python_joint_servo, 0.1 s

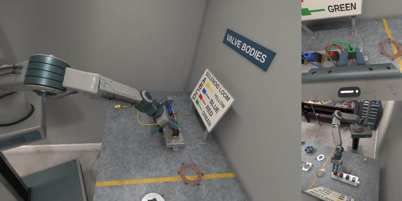R joints 59 65 50 88 57 -25 -95, 729 -328 125, 71 -27 -65, -36 -93 0, 21. Torso joints 579. Base. Camera 315 -763 684, 41 69 -59, 88 -46 8
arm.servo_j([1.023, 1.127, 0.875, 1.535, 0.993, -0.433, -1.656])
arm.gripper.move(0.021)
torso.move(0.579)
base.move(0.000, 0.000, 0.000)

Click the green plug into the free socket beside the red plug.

arm.servo_j([1.022, 1.146, 0.877, 1.531, 0.963, -0.439, -1.638])
arm.gripper.move(0.000)
